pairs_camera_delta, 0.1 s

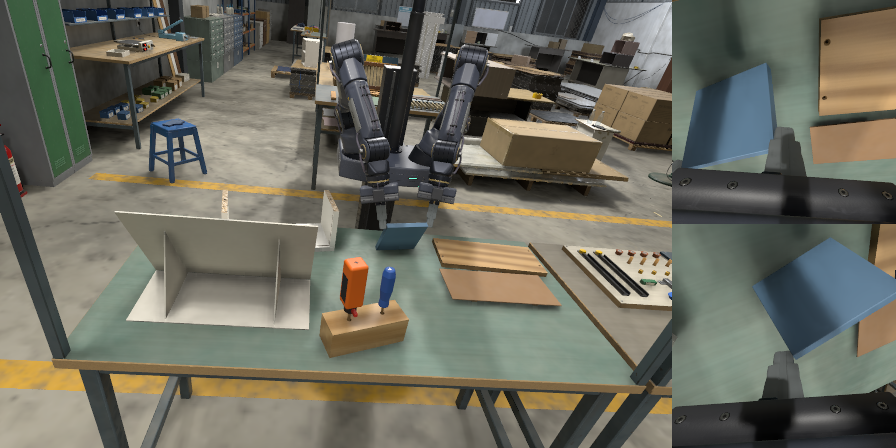R 141 2 1165, 13 97 22, 98 -8 -21, 0. L 294 -2 1214, -18 97 14, 97 20 -15, 0. Base. Camera 682, 11 -86 -49

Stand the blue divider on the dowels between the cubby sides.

R: position x=+1 y=-12 z=+17 rotation rx=-8.2 ry=+0.2 rz=-3.2 grip=+1 | L: position x=-9 y=-11 z=+15 rotation rx=-8.9 ry=+0.3 rz=-1.4
